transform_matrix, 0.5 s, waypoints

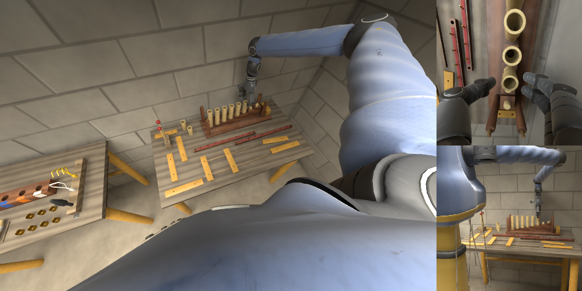R 858 -443 192, 1 1 -100, 100 7 1, 53, tips 0 -38 176, 15 37 178, -15 37 178. Base. Head -16 58. Camera 125 -28 923, 50 -14 -85, -28 -96 0
matrix: -0.073 0.997 0.013 0.858 0.997 0.073 0.005 -0.443 0.004 0.014 -1.000 0.192; gripper: 0.053; thumb: 0.000 -0.038 0.176; index: 0.015 0.037 0.178; middle: -0.015 0.037 0.178
base: 0.000 0.000 0.000
head: -0.279 1.018

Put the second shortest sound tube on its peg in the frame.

matrix: -0.474 0.881 0.010 0.857 0.881 0.474 0.006 -0.265 0.001 0.011 -1.000 0.238; gripper: 0.058; thumb: 0.000 -0.040 0.176; index: 0.015 0.040 0.178; middle: -0.015 0.039 0.178
